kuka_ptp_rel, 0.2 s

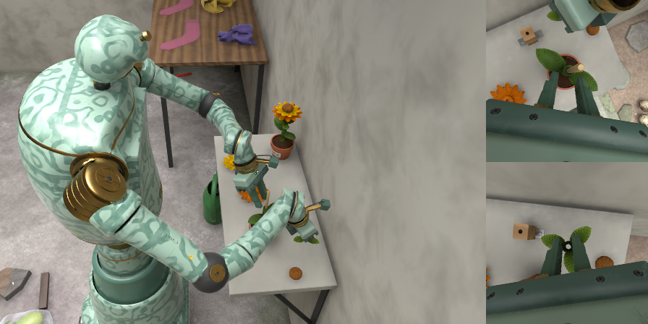R joints 54 23 -57 80 65 -85 -131, 592 -127 92, 40 15 -90, 35 -94 0, 17. L joints 59 10 -69 104 74 -109 -104, 451 -55 177, 35 -27 -90, -60 -80 0, 28. Torso joints 380. Base. Camera 277 -825 1131, 10 70 -71, 99 -10 5

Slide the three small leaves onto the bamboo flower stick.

R: PTP_REL {A1 2.38, A2 2.72, A3 0.54, A4 6.46, A5 7.92, A6 -6.10, A7 -2.38}
R: GRIP(10.0)
L: PTP_REL {A1 -0.29, A2 4.41, A3 0.85, A4 6.47, A5 2.73, A6 -2.87, A7 3.27}
